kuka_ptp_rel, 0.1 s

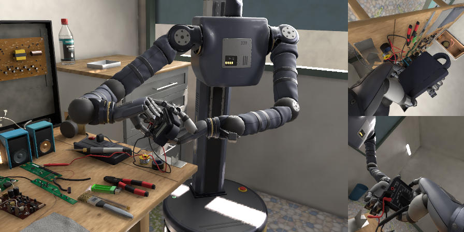R joints 17 54 0 73 138 -94 -84, 466 -364 873, 14 75 -65, 10 64 76, 52, tips 14 5 124, 15 99 123, 6 45 63, -10 43 56, -22 42 51. L joints 41 -11 -66 66 117 -32 94, 419 -352 874, -12 -79 60, 2 60 80, 80, tips 14 0 125, 21 -97 127, 5 -92 126, -13 -91 121, -27 -91 109. Torso joints 575. Camera 1251 -515 1170, -92 22 -32, 22 98 2

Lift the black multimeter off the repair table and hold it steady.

R: GRIP(53.8)
R: SET_thumb({thumb_x 0.0, thumb_y -1.9, thumb_z -0.1})
R: SET_index({index_x 0.3, index_y 1.4, index_z -0.2})
L: GRIP(63.3)
